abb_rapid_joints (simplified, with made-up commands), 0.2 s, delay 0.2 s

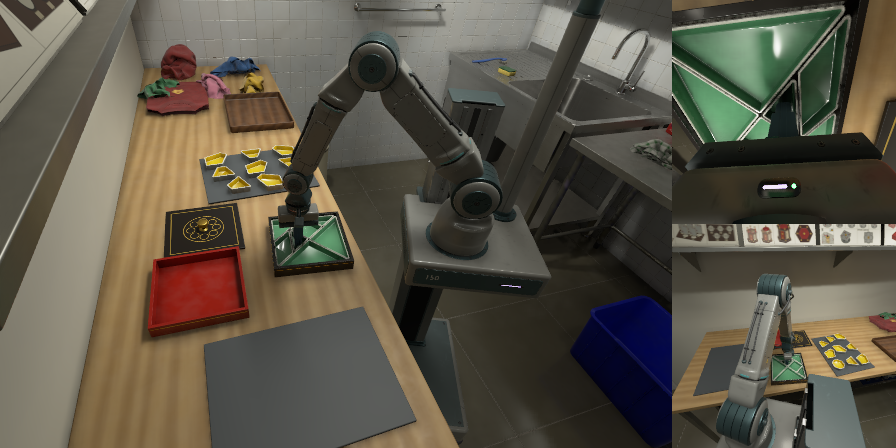R joints 96 41 0 118 0 21 -112, 13 -438 29, -1 0 -100, 27 -96 0, 0. Torso joints 601. Base. Camera 839 -302 802, -77 -2 -64, -8 99 6
MoveAbsJ [95.6,40.7,-0.5,118.1,-0.1,20.9,-111.7], v10, fine, tool0;
g_MoveTo 0.0;
Set_torso [601.4];
Set_base [0.0,0.0,0.0];

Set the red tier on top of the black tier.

MoveAbsJ [92.0,34.1,-0.3,115.1,-0.4,30.4,-108.7], v300, fine, tool0;
